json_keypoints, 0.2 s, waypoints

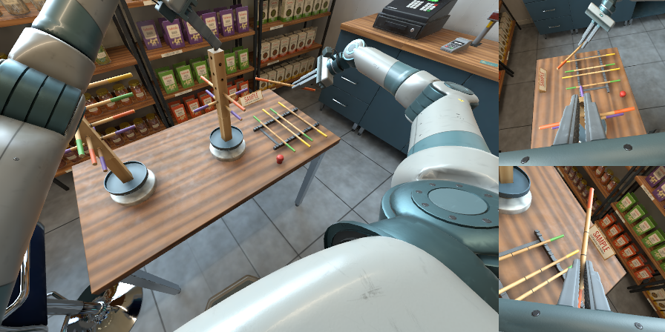R 733 -623 970, 64 39 -67, 73 -57 37, 9. L 718 -256 1211, 6 -64 -77, -100 -10 0, 9. Base. Camera 122 -41 1422, 54 -30 -79, -49 -87 0
{"right": {"points": [656.8, -669.6, 1049.6, 722.9, -615.1, 964.4, 743.8, -631.4, 975.0]}, "left": {"points": [710.2, -180.0, 1303.3, 703.4, -257.6, 1210.9, 732.2, -254.8, 1210.9]}, "base": [0.0, 0.0, 0.000]}

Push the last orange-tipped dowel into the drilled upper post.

{"right": {"points": [667.8, -648.3, 1075.0, 733.8, -588.5, 993.9, 749.8, -596.8, 1003.3]}, "left": {"points": [709.9, -180.0, 1303.0, 707.7, -257.3, 1210.7, 727.6, -255.4, 1210.7]}}
